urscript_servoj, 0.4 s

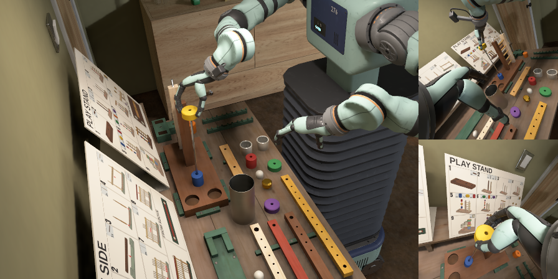R joints 84 -1 -51 68 68 -132 166, 544 131 297, 31 29 -91, 71 -71 2, 36, tips 13 14 104, 18 63 105, 4 64 105. L joints -20 71 28 134 113 -67 21, 327 314 261, 2 -31 -95, -88 45 -17, 81, tips 13 10 103, 18 -89 104, 3 -90 105. Torso joints 307. Base. Camera 691 941 882, -18 -75 -64, -95 30 -9
servoj([1.4676, -0.0217, -0.8904, 1.1863, 1.1943, -2.3033, 2.9001]) # right
rq_move(140) # right
set_thumb([0.013, 0.014, 0.104]) # right
set_index([0.018, 0.063, 0.105]) # right
set_middle([0.004, 0.064, 0.105]) # right
servoj([-0.3451, 1.2432, 0.4852, 2.3323, 1.9637, -1.1686, 0.3745]) # left
rq_move(0) # left
set_thumb([0.013, 0.010, 0.103]) # left
set_index([0.018, -0.089, 0.104]) # left
set_middle([0.003, -0.090, 0.105]) # left
set_torso([0.307])
set_base([0.000, 0.000, 0.0000])

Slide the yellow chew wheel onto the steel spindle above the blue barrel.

servoj([1.3968, -0.0256, -0.9957, 1.1560, 1.0913, -2.1469, 2.8716]) # right
rq_move(188) # right
set_thumb([0.014, 0.025, 0.102]) # right
set_index([0.018, 0.057, 0.104]) # right
set_middle([0.004, 0.059, 0.104]) # right
servoj([-0.3453, 1.2426, 0.4847, 2.3323, 1.9633, -1.1685, 0.3736]) # left
set_base([0.000, 0.000, -0.0002])
